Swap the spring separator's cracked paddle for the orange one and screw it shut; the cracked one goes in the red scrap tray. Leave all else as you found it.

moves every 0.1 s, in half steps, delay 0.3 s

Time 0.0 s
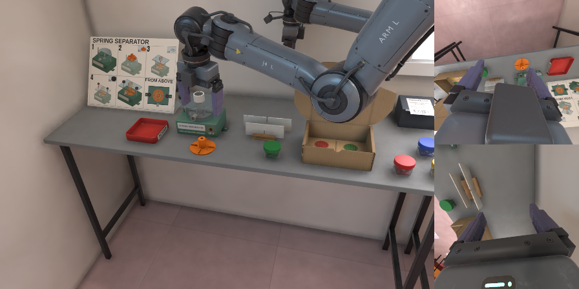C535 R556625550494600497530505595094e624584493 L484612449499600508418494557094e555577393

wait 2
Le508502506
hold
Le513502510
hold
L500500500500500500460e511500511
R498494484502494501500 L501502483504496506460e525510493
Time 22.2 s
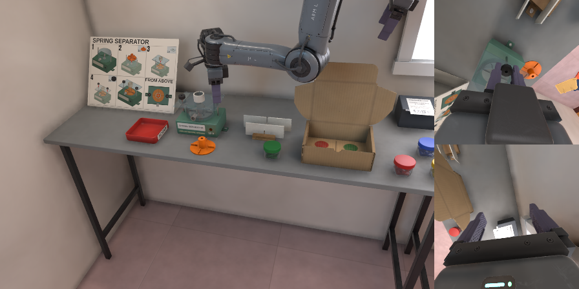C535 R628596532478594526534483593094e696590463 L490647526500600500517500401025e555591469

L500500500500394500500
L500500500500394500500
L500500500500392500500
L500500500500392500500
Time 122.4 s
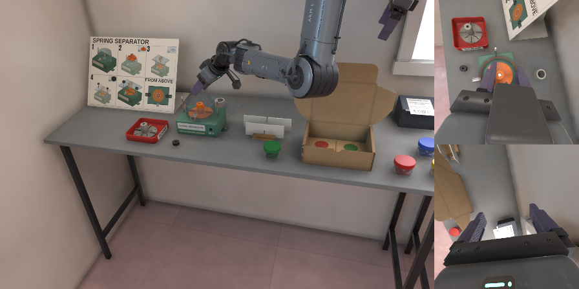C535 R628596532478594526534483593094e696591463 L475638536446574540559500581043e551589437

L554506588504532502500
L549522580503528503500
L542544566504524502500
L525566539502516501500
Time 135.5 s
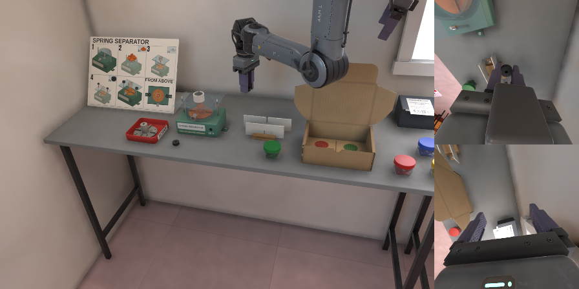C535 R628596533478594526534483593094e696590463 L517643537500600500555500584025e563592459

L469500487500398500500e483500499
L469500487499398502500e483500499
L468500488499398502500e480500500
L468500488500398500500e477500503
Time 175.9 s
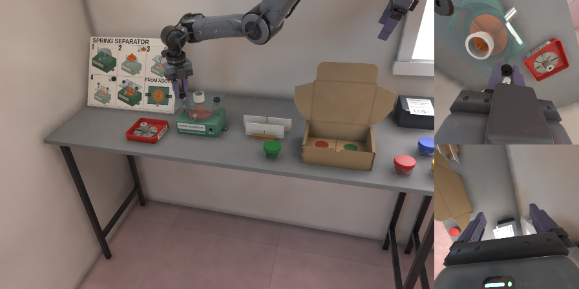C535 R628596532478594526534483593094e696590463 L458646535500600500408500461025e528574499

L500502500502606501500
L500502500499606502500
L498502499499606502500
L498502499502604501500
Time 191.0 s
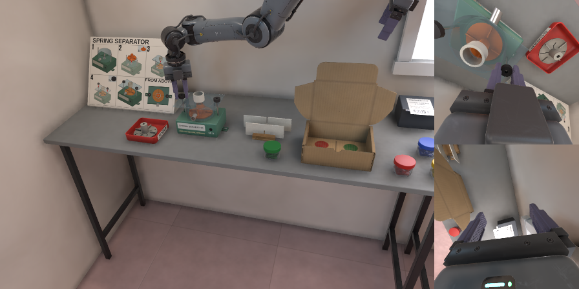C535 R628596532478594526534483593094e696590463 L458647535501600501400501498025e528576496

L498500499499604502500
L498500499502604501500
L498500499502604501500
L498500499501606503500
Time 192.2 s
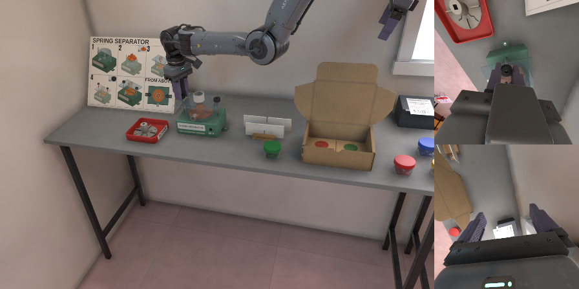C535 R628596532478594526534483593094e696590463 L458647535500600500572500570025e530583481

L498500499500604500500
L498500499500604500500
L498500499502604501500
L498500499502604501500
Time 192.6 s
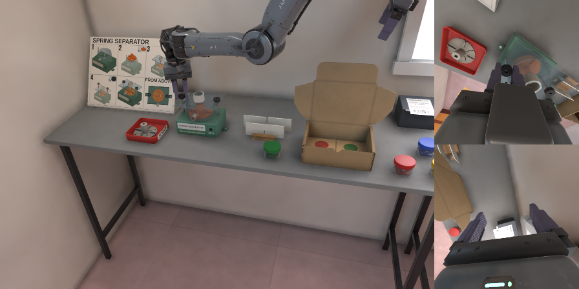C535 R628596532478594526534483593094e696590463 L458647535500600500600500507025e527582480

L498500499500604500500
L498500499499604502500
L498500499501604503500
L498500499502602501500
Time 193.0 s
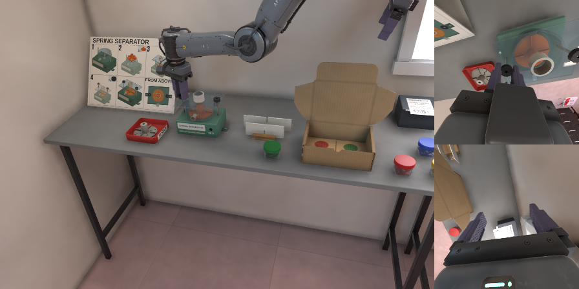C535 R628596533478594526534483592094e696590463 L458647535501600500568500427025e522580479

L499500497500568500500
L499500497500526500500
L501500498500506500500
hold
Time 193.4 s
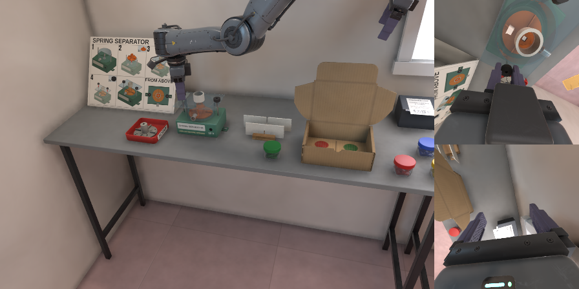C535 R628596533478594526534483592094e696590463 L458647535500600500500500400025e513575478

L499500497500500500510
L499500497500500500508
hold
hold
L500500500502496501500
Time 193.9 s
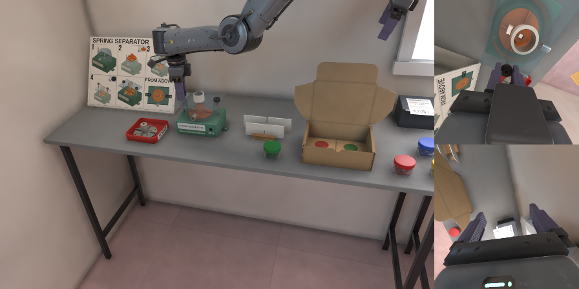C535 R628596533478594526534483592094e696590463 L458647535500600500494500400025e512574478

L501500503502464501500
L502500501500422500500
L502502501498402499500
L500502500500398500500
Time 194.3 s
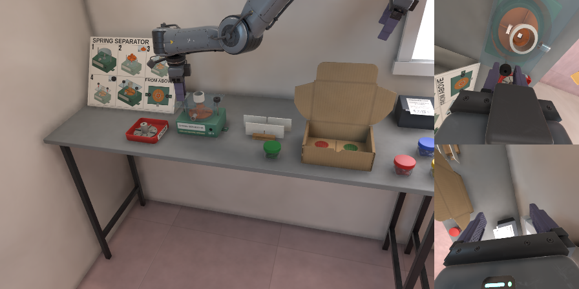C535 R628596532478594526534483593094e696590463 L458647535500600500494500400033e512574477

L499500502500396500500
L500500500500396500500
L500498500500398500500
L500500500498398499500
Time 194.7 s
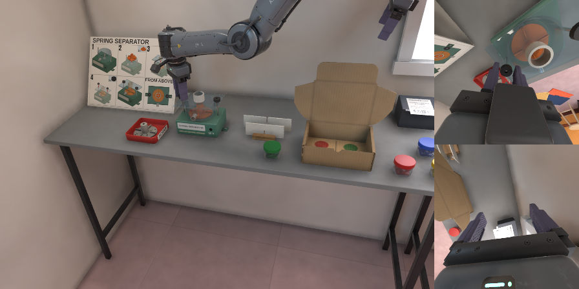C535 R628596533478594526534483592094e696590463 L458647535500600501559500419033e519578478

L500500500498398499500
L500500500499398502500
L500502500499398502500
L500500500500398500500
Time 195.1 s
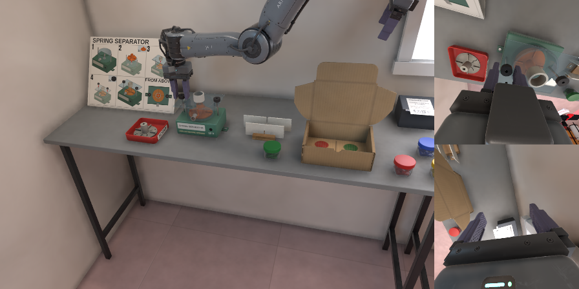C535 R628596532478594526534483593094e696590463 L458647535501600500599499486033e525581480

L499498502500398500500
L500500500500398500500
L500500500500396500500
L500500500500396500500
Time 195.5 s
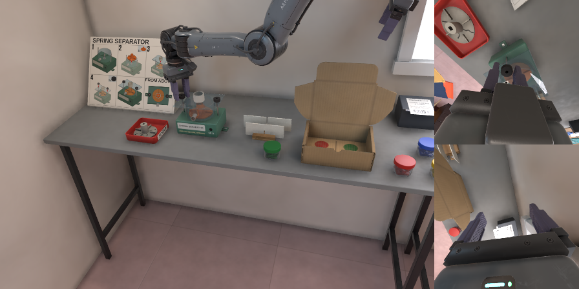C535 R628596532478594526534483592094e696590463 L458647535500600500585500553033e529583480

L500500500498398499500
L500500500498398499500
L500500500500398500500
L500500500500398500500
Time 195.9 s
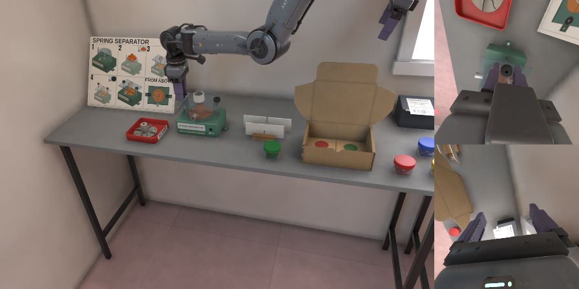C535 R628596532478594526534483592094e696590463 L458647535500600501512499599033e531583482

L500500500500398500500
L498500499498398499500
L500500500498396499500
L499498502500398500500
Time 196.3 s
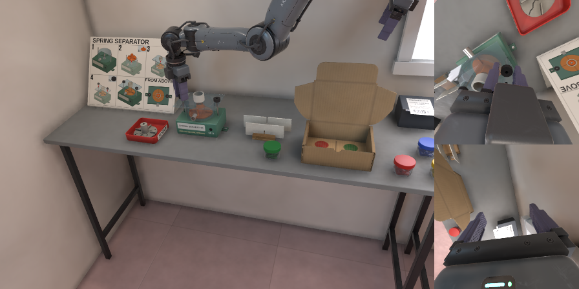C535 R628596532478594526534483592094e696590463 L458647535500600501437500578033e530581487

L499500502500398500500
L500500500498400499500
L500500500498434499500
L500500500498476499500
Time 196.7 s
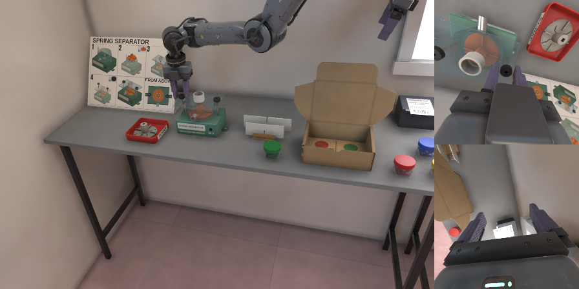C535 R628596532478594526534483592094e696590463 L458647535500600501400500510033e529577494

hold
hold
hold
hold
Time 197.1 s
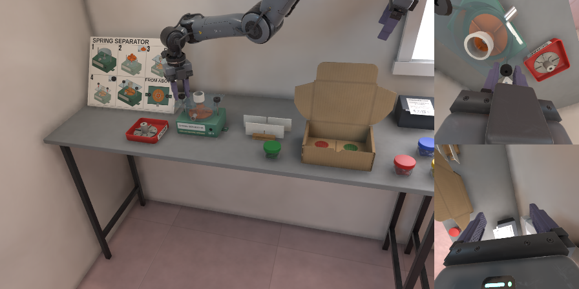C535 R628596533478594526534483592094e696590463 L458647535501600500408501460033e528573500

L500500500500500500485
hold
hold
hold
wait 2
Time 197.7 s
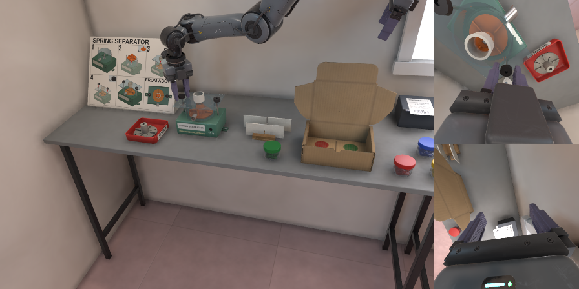C535 R628596532478594526534483593094e696590463 L458647535501600500408501461033e528573500

L500500500500518500500
L500500500501558503490
L498500499501590503500
L498500499500602500500
L498500499500604500500
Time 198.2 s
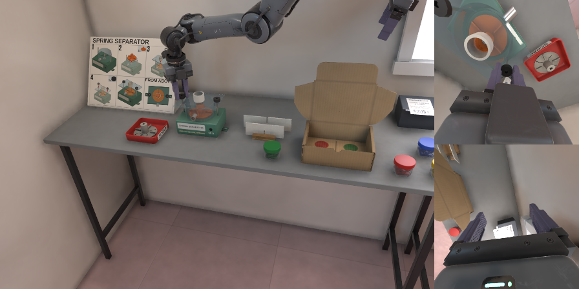C535 R628596532478594526534483593094e696590463 L458647535501600500406501466025e528574499

L498500499499604502500
L500500500499604502500
L498500499499604502500
L498500499502604501500
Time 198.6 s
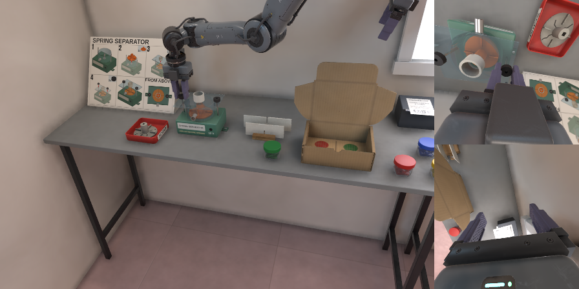C535 R628596532478594526534483593094e696590463 L458647535501600501407500537025e529578492

L498500499502604501500
L498500499501604503500
L498500499501604503500
L498500499502604501500
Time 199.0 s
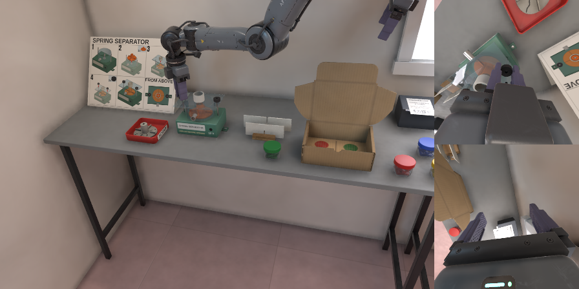C535 R628596532478594526534483593094e696590463 L458647535501600500462500592025e530581486

L498500499502604501500
L498500499502604501500
L500500500500604500500
L498500499500604500500
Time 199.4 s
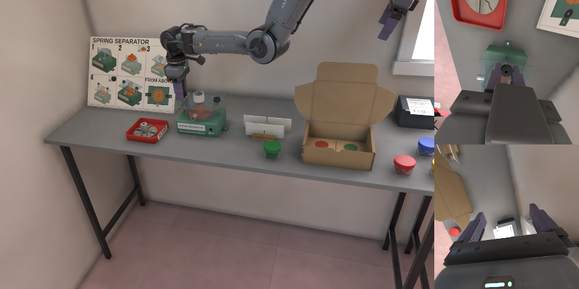C535 R628596532478594526534483593094e696590463 L458647535500600500539500592025e530583482

L498500499500604500500
L498500499500604500500
L500500500500604500500
L500500500500604500500
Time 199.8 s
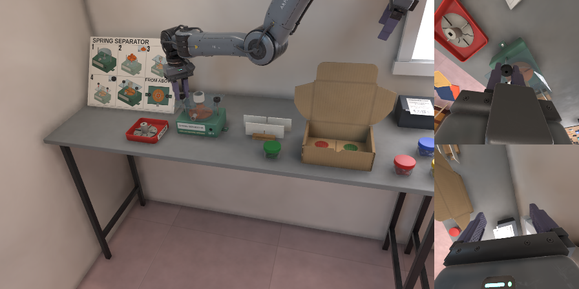C535 R628596532478594526534483593094e696590463 L458647535500600500593500536025e528582480

L500500500500604500500
L498500499500604500500
L500500500500604500500
L500500500500602500500
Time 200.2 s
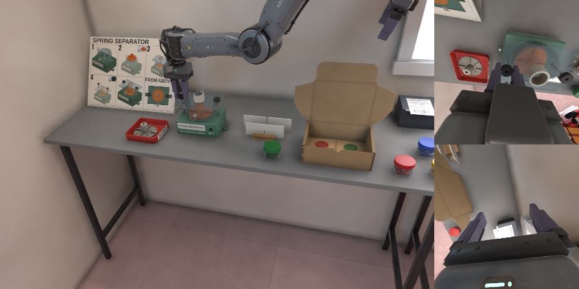C535 R628596532478594526534483593094e696590463 L458647535500600500591500458025e524581479

L500500500500602500500
L501500498500588500500
L501500498500548500500
hold
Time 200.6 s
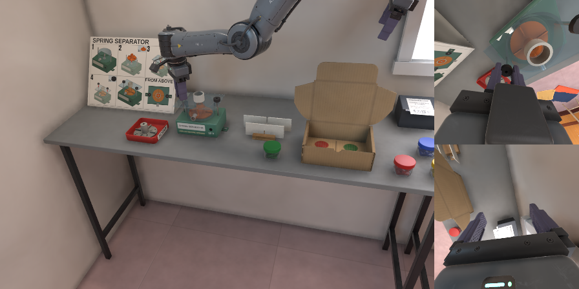C535 R628596532478594526534483593094e696590463 L458647535500600500534500406025e517577478

hold
L501500498500498500510
L501500498500498500508
hold
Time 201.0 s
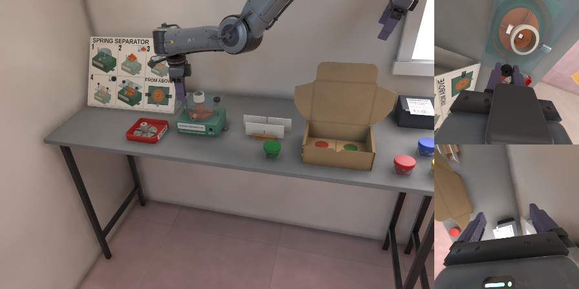C535 R628596533478594526534483592094e696590463 L458647535500600500494500400025e512574477

hold
hold
hold
L499500502500496500500
L499500502500464500500
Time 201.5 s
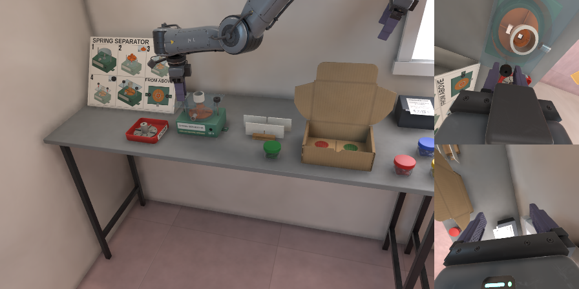C535 R628596532478594526534483593094e696590463 L458647535500600500494500400033e512574477

L500500500500424500500
L502500501500402500500
L500500500500396500500
L500500500500396500500
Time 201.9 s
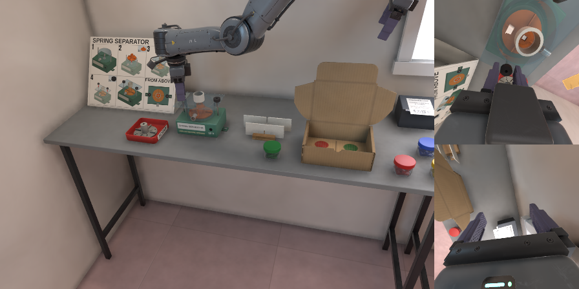C535 R628596532478594526534483592094e696590463 L458647535500600500514500401033e513574478

L500500500500398500500
L500500500500398500500
L500500500499398502500
L500500500499398502500
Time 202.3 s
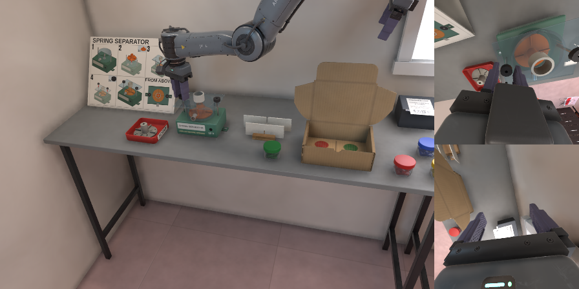C535 R628596532478594526534483592094e696590463 L458647535501600500580500441033e520579479

L500500500500398500500
L500500500500398500500
L500500500500398500500
L500500500500396500500
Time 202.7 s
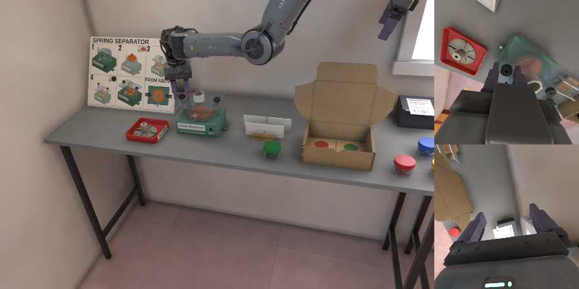C535 R628596532478594526534483592094e696590463 L458647535500600501599500516033e526582479

L500500500498398499500
L500500500498398499500
L500500500500398500500
L500500500500398500500
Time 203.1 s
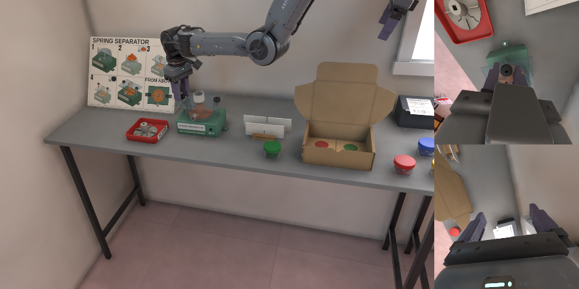C535 R628596532478594526534483592094e696590463 L458647535500600501558499582033e530583481

L499500502500398500500
L497500501500396500500
L500500500498396499500
L500498500498398499500
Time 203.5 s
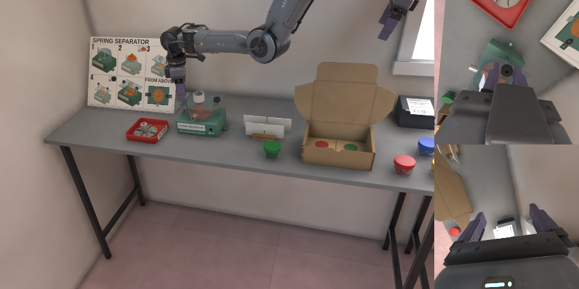C535 R628596532478594526534483592094e696590463 L458647535500600501492499600033e531582483

L500500500500398500500
L500500500500398500500
L500500500498398499500
L498500499498398499500
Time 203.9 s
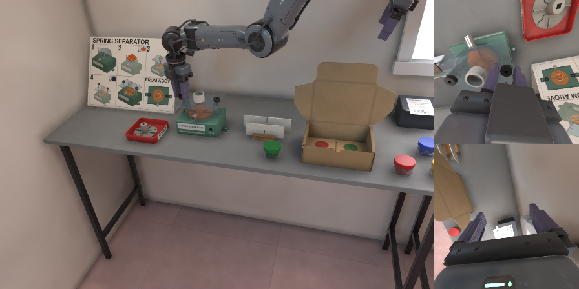C535 R628596532478594526534483592094e696590463 L458647535500600501417500556033e530580488

L500500500500400500500
L502500501498434499500
L502500501498476499500
hold
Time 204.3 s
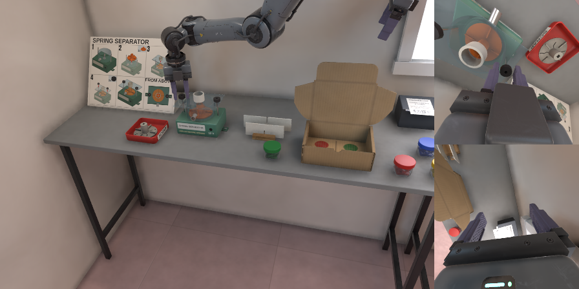C535 R628596533478594526534483592094e696590463 L458647535500600501402500480033e529576496

hold
L500500500500502500481
hold
hold
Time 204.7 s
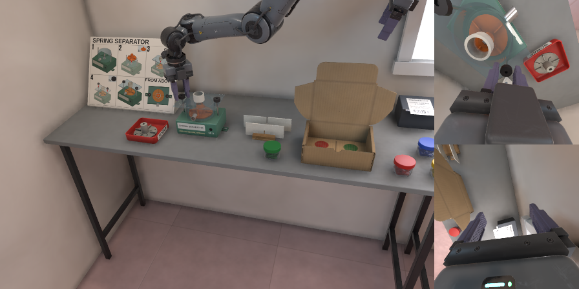C535 R628596532478594526534483593094e696590463 L458647535500600500408501461033e528573500

hold
hold
hold
L500500500500502500500
L500500500500536500500
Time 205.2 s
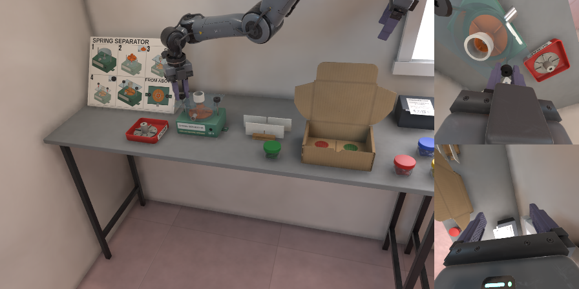C535 R628596532478594526534483593094e696590463 L458647535500600500408501461025e528573500

L500500500500578500500
L500500500500600500500
L500500500502606501500
L500500500502606501500
L500500500499604502500
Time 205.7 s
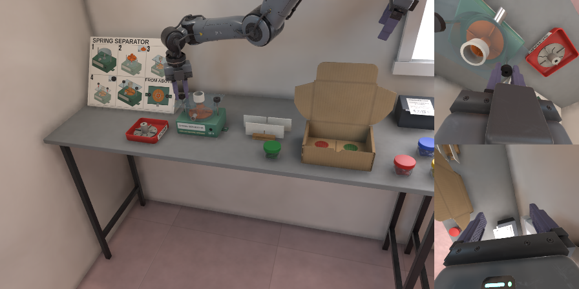C535 R628596532478594526534483593094e696590463 L458647535500600500401501489025e529575497

L500500500499606502500
L500500500501606503500
L500500500502606501500
L500500500502606501500
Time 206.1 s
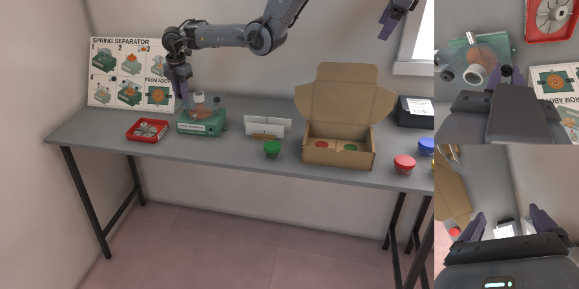C535 R628596532478594526534483593094e696590463 L458647535501600500423500564025e530580489

L500500500502606501500
L500500500502606501500
L501500498502606501500
L501500498502604501500
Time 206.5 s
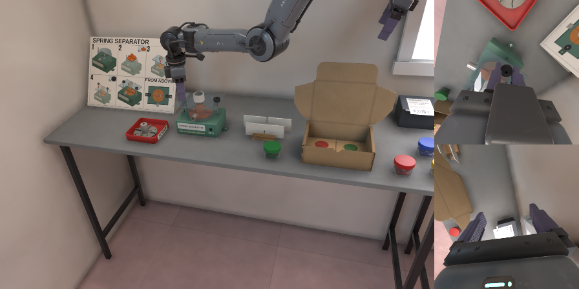C535 R628596532478594526534483593094e696590463 L458647535500600500484500599025e530582484

L501500498500604500500
L501500498500606500500
L501500498500606500500
L501500498500606500500
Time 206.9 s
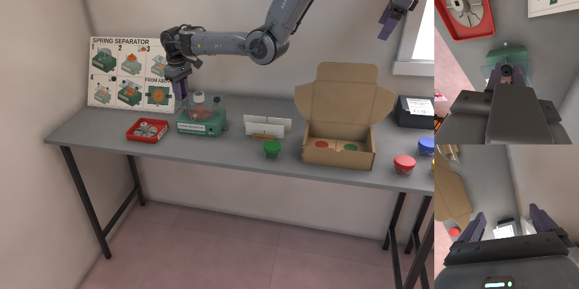C535 R628596533478594526534483592094e696590463 L458647535500600500560500580025e530583481

L499500497500606500500
L499500497500606500500
L499500497500606500500
L499500497500604500500e463482495
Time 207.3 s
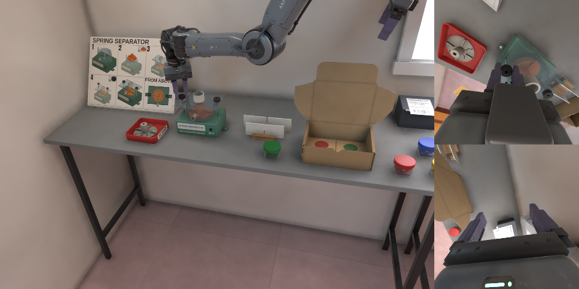C535 R628596533478594526534483593094e696590463 L458647535500600500600500502025e527582480

L499500497500592500500
L499500497500576500500
L499500497500566500500
L499500497500564500500
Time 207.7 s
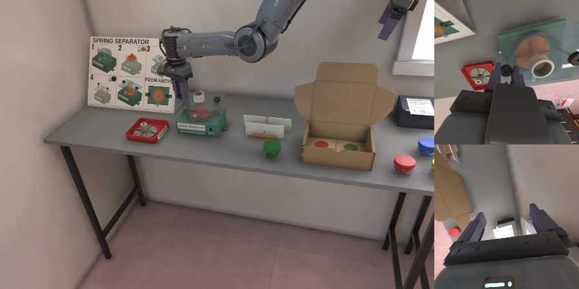C535 R628596533478594526534483592094e696590463 L458647535500600500571500430025e521579479

L499500497500566500500
L501500498500566500500
L501500498500544500500
L501500498500518500500
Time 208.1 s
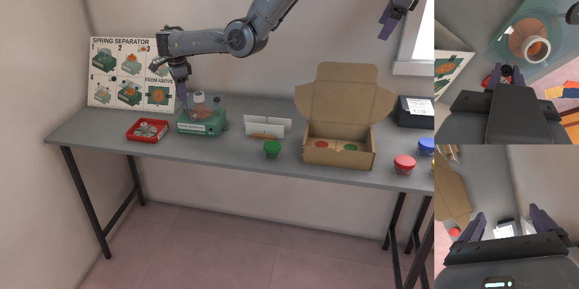C535 R628596533478594526534483593094e696590463 L458647535500600500526500404026e515576478

hold
hold
L501500498500504500513
hold
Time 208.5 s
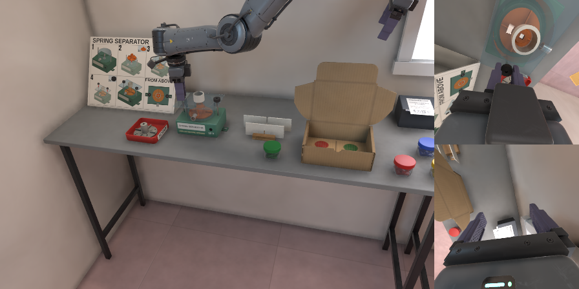C535 R628596533478594526534483592094e696590463 L458647535500600500496500400025e511573477

hold
hold
hold
hold
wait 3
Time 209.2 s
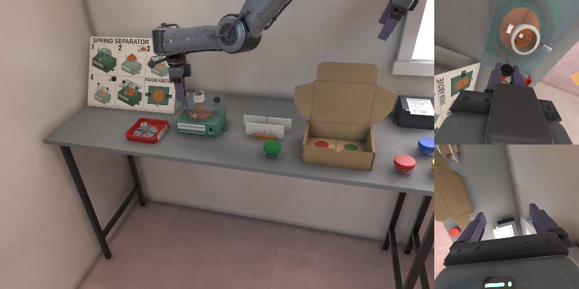C535 R628596533478594526534483592094e696590463 L458647535500600500495500400025e511573477

hold
L500498500500490500500
L500494500500468500500
L502490501500444500500
